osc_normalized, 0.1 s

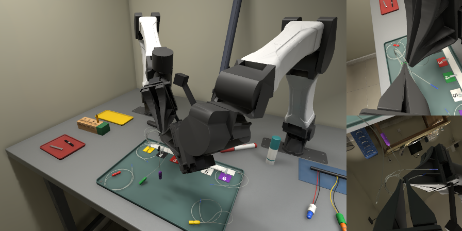R 405 -11 162, 86 45 -24, -39 88 27, 8. L 424 3 166, -6 -76 -64, -87 36 -34, 0. Camera 751 217 422, -77 -44 -46, -49 87 -1

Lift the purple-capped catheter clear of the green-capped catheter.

[-0.013, -0.003, -0.015, -0.005, 0.005, 0.003, 0.79, 0.000, 0.000, 0.000, 0.000, 0.000, 0.000, 1.00]
